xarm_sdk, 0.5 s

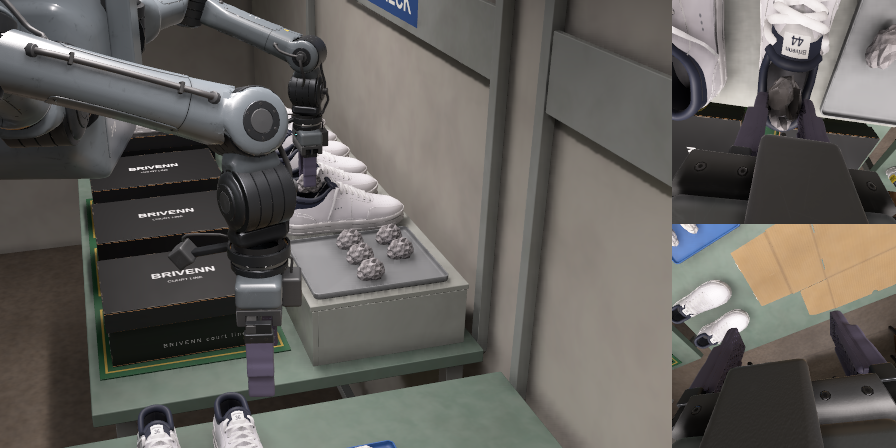R 331 -489 434, 0 0 -100, 0 -100 0, 94. L 381 520 263, -1 0 -100, 22 -97 0, 34. Base. Camera 391 -1358 1004, 3 91 -42, 100 -3 0
right.set_servo_cartesian([331.3, -489.1, 434.4, 180.0, 0.0, 0.0])
right.set_gripper_position(850)
left.set_servo_cartesian([380.5, 520.1, 263.4, -179.8, 0.3, 12.9])
left.set_gripper_position(311)
base.move(0.0, 0.0, 0.0)

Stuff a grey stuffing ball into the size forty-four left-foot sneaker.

left.set_servo_cartesian([381.1, 520.0, 238.9, -180.2, 0.0, 12.9])
left.set_gripper_position(401)
base.move(0.1, 0.1, 0.0)
